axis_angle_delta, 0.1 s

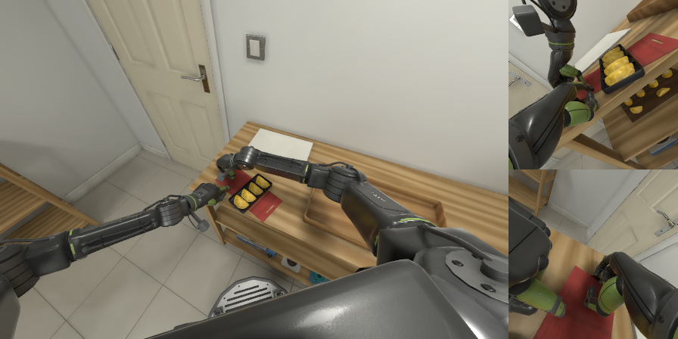R 575 -10 4, 9 6 -99, 83 55 11, 9, tips 17 30 105, 17 66 108, 7 43 74, -10 40 66, -22 39 60. L 466 39 -12, 21 -22 -95, -66 68 -31, 0, tips 32 -78 94, 29 -110 121, 5 -40 64, -10 -38 59, -22 -38 54. Base. Head -14 50. Camera 96 -18 593, 62 -16 -77, -24 -97 0

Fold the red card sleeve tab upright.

right position: -0.5 -0.3 -0.4; rotation: -0.47 0.88 -0.04 0.5; gripper: 1.0; thumb: 0.0 -0.1 0.1; index: 0.0 -0.2 -0.1; middle: 0.0 0.1 0.0; ring: 0.0 0.0 0.0; little: 0.0 0.0 0.0
left position: 0.0 0.4 -0.9; rotation: 0.77 0.55 0.33 2.1; thumb: 0.0 0.0 0.0; index: -0.3 1.1 0.4; middle: 0.0 0.0 0.0; ring: 0.0 0.1 0.0; little: 0.0 0.0 0.1
base: 0.0 0.0 0.0
head: 0.1 0.0
